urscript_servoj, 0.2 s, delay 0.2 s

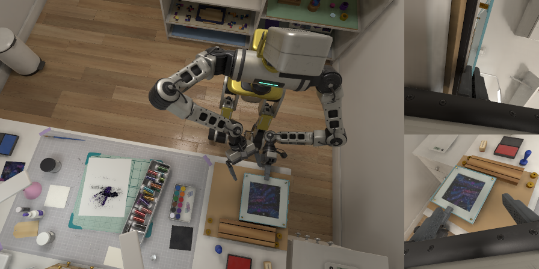R joints 118 31 -125 129 36 -42 -88, 435 -11 206, 59 47 -65, 62 -78 0, 110. L joints 35 36 -101 107 -59 -88 21, 421 119 35, 100 1 -3, 3 0 100, 2. Torso joints 378. Base. Camera 609 -184 1145, -30 -4 -95, -18 98 1
servoj([2.0567, 0.5324, -2.1877, 2.2587, 0.6354, -0.7401, -1.5357]) # right
rq_move(1) # right
servoj([0.6100, 0.6215, -1.7545, 1.8591, -1.0213, -1.5299, 0.3634]) # left
rq_move(250) # left
set_torso([0.378])
set_base([0.000, 0.000, 0.0000])

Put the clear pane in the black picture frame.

servoj([2.0564, 0.5320, -2.1879, 2.2574, 0.6357, -0.7392, -1.5361]) # right
rq_move(0) # right
servoj([0.6107, 0.6249, -1.7531, 1.8700, -1.0204, -1.5325, 0.3562]) # left
rq_move(215) # left
